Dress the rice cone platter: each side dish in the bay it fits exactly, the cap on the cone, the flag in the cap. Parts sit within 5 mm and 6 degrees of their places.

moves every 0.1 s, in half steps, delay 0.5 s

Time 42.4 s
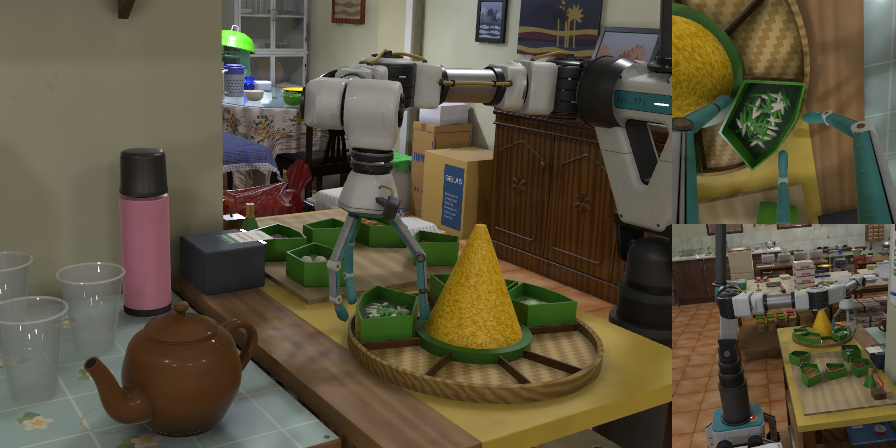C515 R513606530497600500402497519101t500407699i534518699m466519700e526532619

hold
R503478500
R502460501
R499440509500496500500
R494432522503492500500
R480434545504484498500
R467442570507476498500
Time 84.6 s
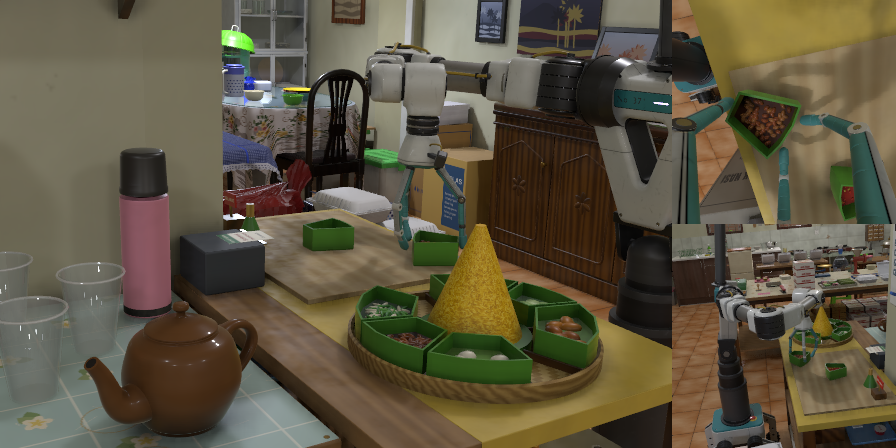C515 R542605618500600501402500519084t500415699i526515699m473515700e537532706

Rt500510501i487485495m513486495
Ri487483494m514484494
Ri488483494m515483494
hold
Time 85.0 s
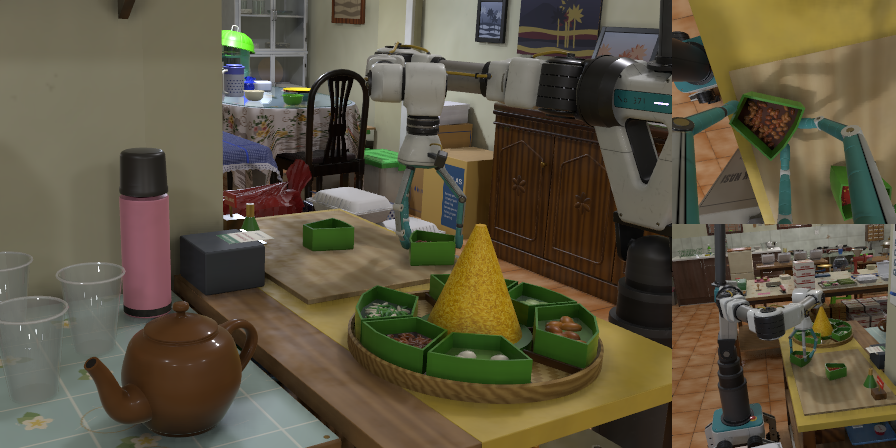C515 R542605618500600501402499519074t500422699i521515701m479515701e537532706

hold
R503480500
R502460497
R501434488500502500500
R499418477500506500500
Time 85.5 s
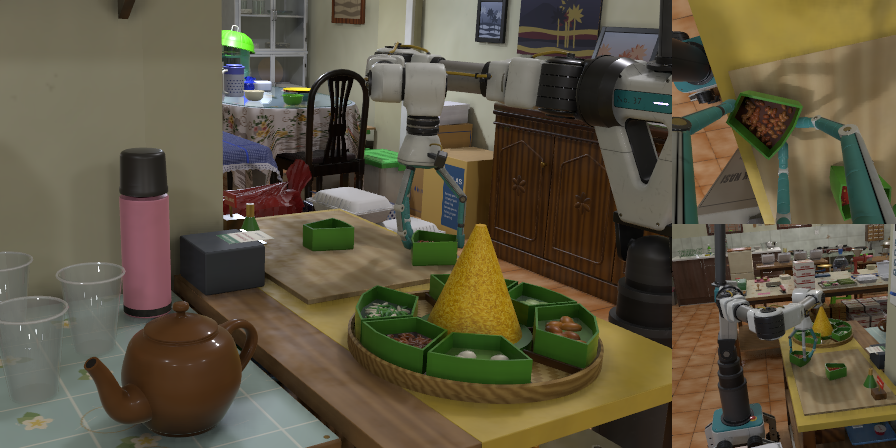C515 R542605618500600501402499519072t500418698i521510700m480510700e537532706

R496414455500512500500e475468457
R491420431500520500500e463460431
R485436402502530501500
R481450377502544501500
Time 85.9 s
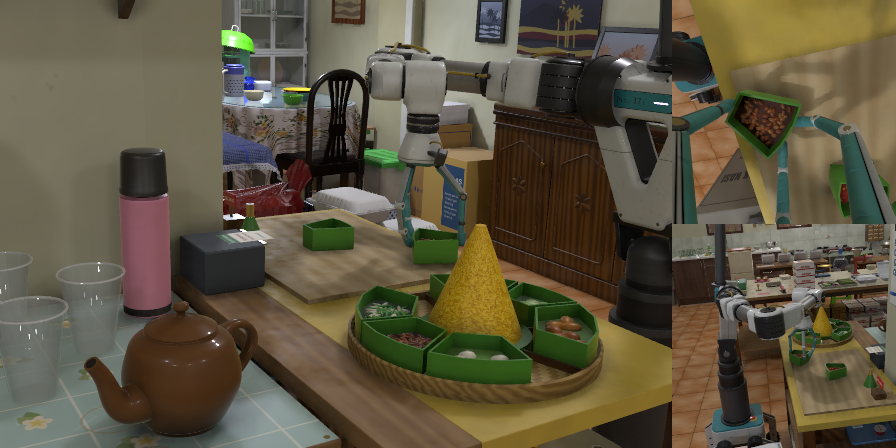C515 R542602618500600500402500519072t500416697i521509700m481509700e537531706

R477468355500556503500
R475480341500566503500
R474492335500568503500
R476500336500568503500
